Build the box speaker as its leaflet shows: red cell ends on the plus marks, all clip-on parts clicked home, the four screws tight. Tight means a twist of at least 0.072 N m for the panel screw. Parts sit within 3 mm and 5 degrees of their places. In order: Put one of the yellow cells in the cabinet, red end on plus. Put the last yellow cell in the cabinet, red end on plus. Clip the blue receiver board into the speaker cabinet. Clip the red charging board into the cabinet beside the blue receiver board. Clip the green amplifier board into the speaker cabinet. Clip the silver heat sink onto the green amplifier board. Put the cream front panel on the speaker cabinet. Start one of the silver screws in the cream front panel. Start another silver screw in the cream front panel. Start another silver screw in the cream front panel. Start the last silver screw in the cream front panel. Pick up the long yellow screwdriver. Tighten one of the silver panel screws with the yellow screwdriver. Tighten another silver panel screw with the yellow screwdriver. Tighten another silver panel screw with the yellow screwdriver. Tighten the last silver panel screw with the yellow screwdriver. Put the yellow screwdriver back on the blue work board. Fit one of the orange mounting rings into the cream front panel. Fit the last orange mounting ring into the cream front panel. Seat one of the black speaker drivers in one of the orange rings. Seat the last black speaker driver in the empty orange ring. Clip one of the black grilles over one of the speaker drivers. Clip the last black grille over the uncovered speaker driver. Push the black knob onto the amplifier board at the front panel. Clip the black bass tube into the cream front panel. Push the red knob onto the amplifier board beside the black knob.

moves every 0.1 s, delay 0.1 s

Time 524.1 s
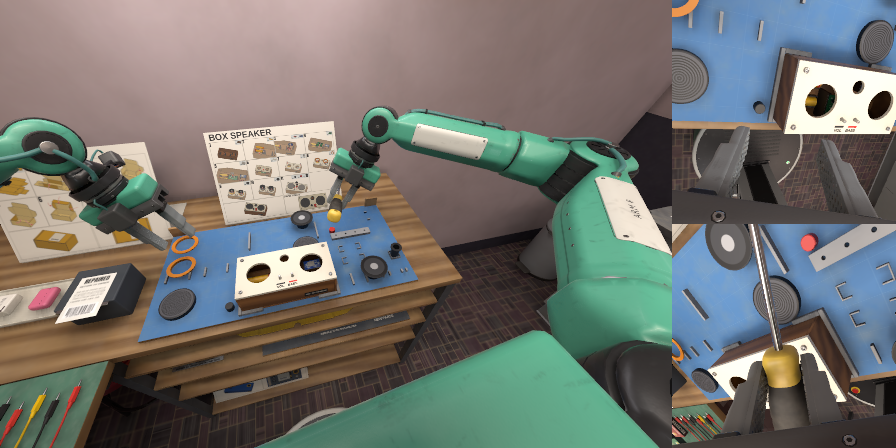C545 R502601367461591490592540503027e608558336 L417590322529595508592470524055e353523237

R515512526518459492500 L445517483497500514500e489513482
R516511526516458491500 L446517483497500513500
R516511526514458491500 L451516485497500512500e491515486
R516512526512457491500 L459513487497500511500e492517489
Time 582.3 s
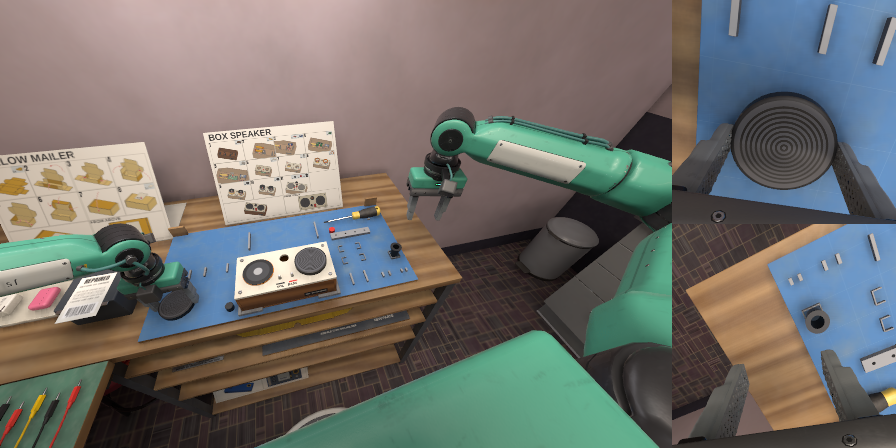C545 R556603355501600500400501501059e638557311 L401640316500600500597500525080e351546248

L500499499500500500490
L500499499500500500490
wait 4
L500495499
L501489499
L505480500
L511474502501500500500
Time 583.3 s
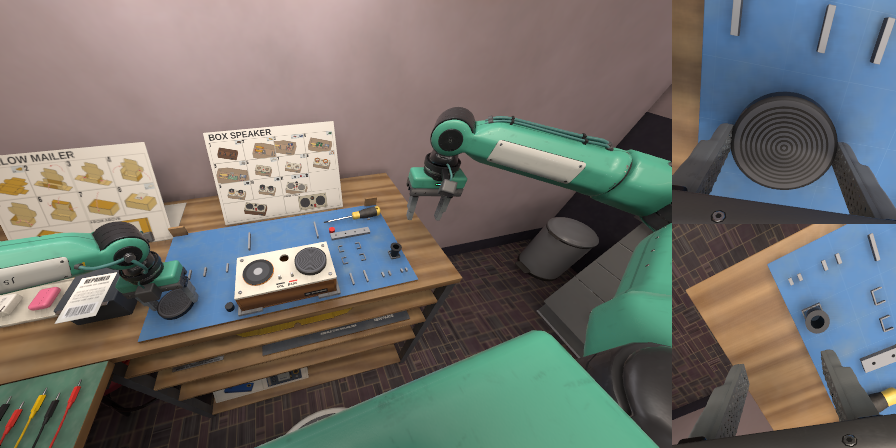C545 R556603355501600500400501501059e638557311 L401638316500600500597500525080e351546248

L523472504
L534471507502500501500
L541471509e517482526
L545472509502500500500e521481529
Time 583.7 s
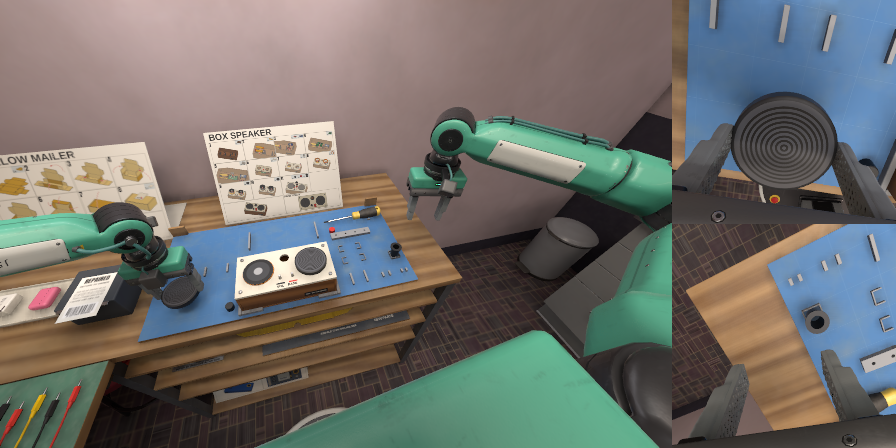C545 R556602355501600500400501501059e638557312 L413625319499600502597500525080e355538255

L547481510502500500500e523487532
L550489510503500500500e528490536
L551495510503500501500
L550498510503500500500
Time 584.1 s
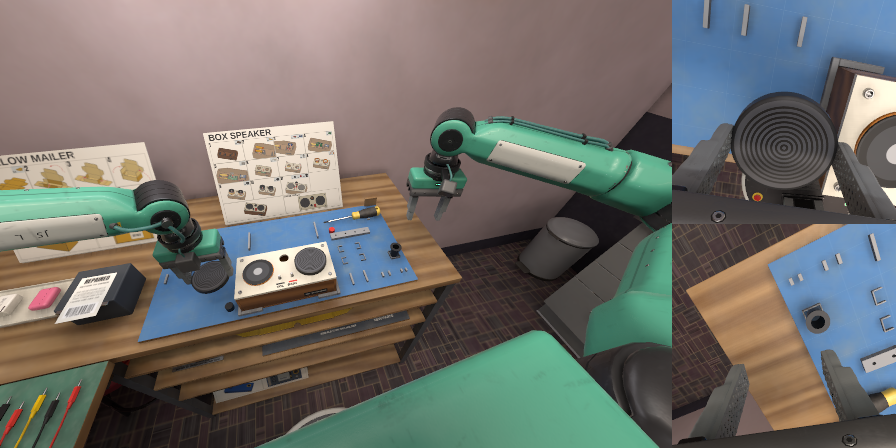C545 R556603355501600500400501501059e638557311 L431619323499600505597500525080e363534265

L543500509502500500500
L534499507502500500500
L523499504
L513499501
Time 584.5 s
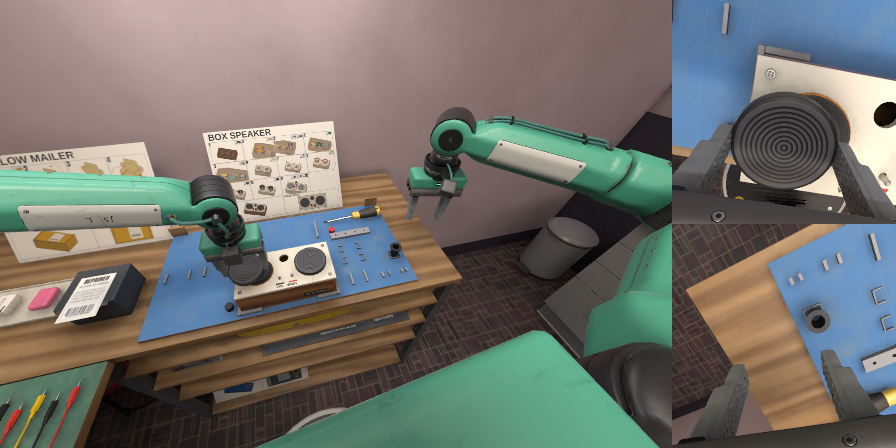C545 R556603355501600500400501501059e637557311 L449618327497600508597501525080e375532278

L506499500501500500500
hold
hold
hold
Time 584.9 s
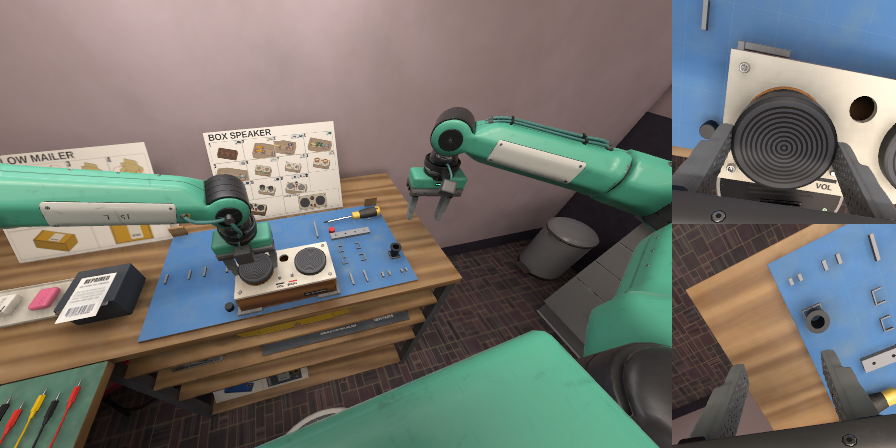C545 R556603355501600500400501501059e637557311 L453618328497600509597500525080e378532281

hold
hold
hold
L498499499
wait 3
L500503498
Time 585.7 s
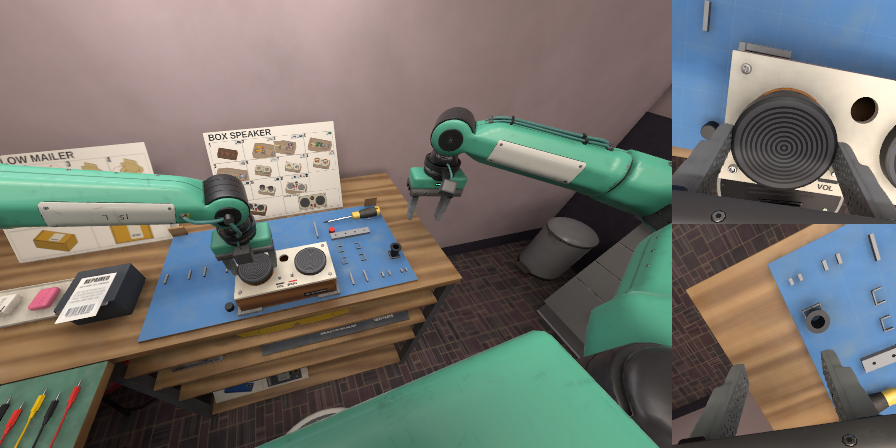C545 R556603355501600500400501501059e637557311 L453618328497600509597500525080e378532281

L500507498500500499500
L500508499
L499507499
L499504499
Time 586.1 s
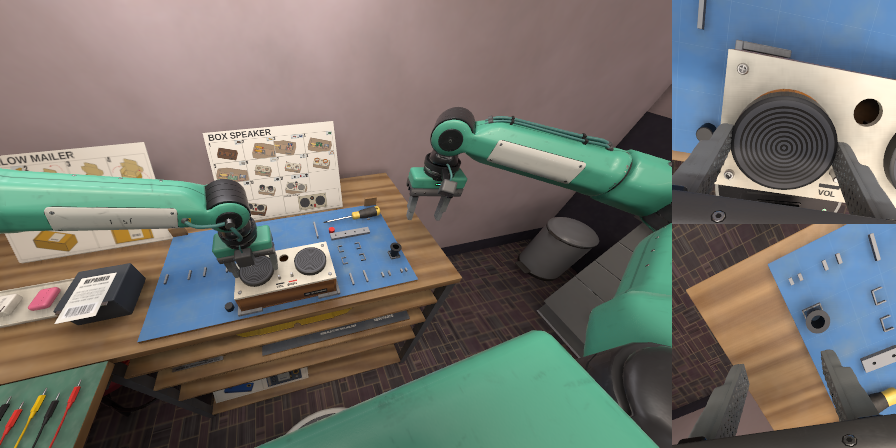C545 R556603355501600500400501501059e637557311 L453621328498600509597500525080e378534281

hold
L499499500
L499499501
L499500502
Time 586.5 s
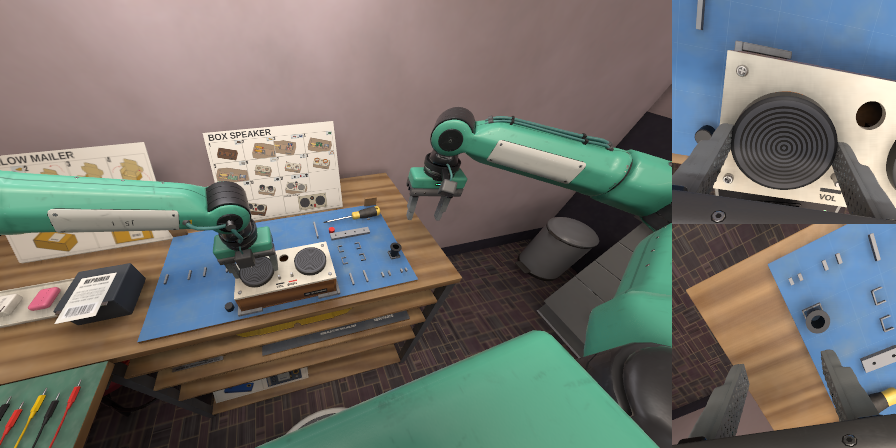C545 R556603355501600500400501501059e637557311 L453622329498600509597500525080e377535281

L499500501
L499500500499500500500
L499500499498500499500
L499501499497500499500e502501502
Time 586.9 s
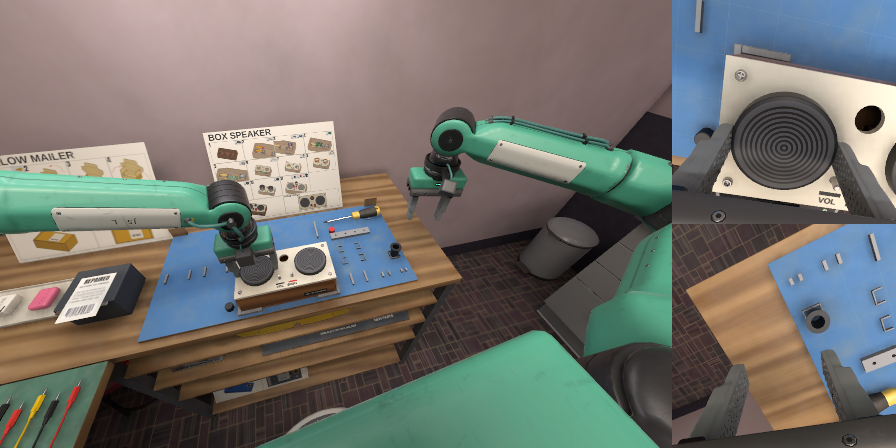C545 R556603355501600500400501501059e637557311 L453622329499600507597500525080e378536282

L499501500496500499500
L500502500495500499500
L500502499496500499500
L500505499498500499500
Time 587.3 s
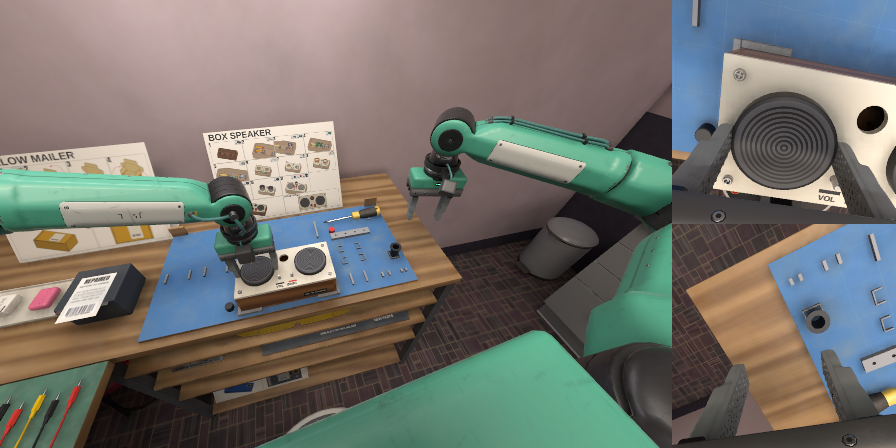C545 R556603355501600500400501501059e637557311 L453623330500600500597500525080e378536283

L499508498
L499511498
L499513498
L500513499
